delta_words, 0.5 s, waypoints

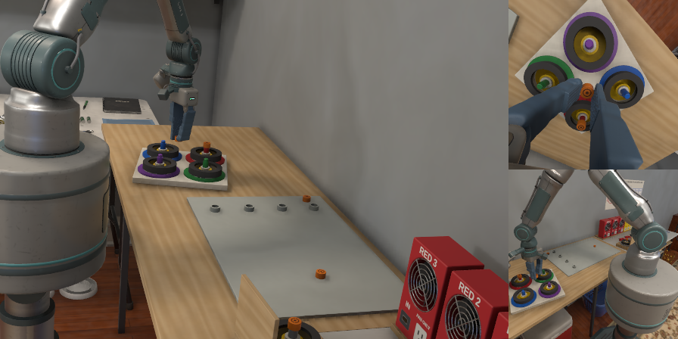R -158 568 1813, 0 100 0, -62 0 78, 20. Base. Camera 676, 4 33 94, 99 -11 0

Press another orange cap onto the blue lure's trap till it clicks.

R left 48 down 3 away 71 ccw 1 close 20
